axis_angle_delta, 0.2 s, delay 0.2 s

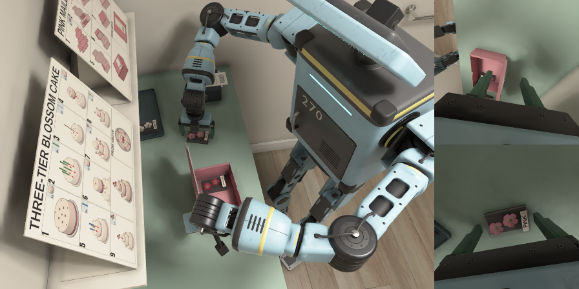R 338 -357 25, -1 1 -100, -79 61 1, 110. L 531 69 233, -7 -24 -97, 96 -27 -1, 60. Base. Camera 687 412 1184, -28 -49 -83, -87 50 0

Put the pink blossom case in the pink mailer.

right position: 0.0 0.0 0.0; gripper: 10.2
left position: 0.0 0.0 0.0
base: 0.0 0.0 0.0
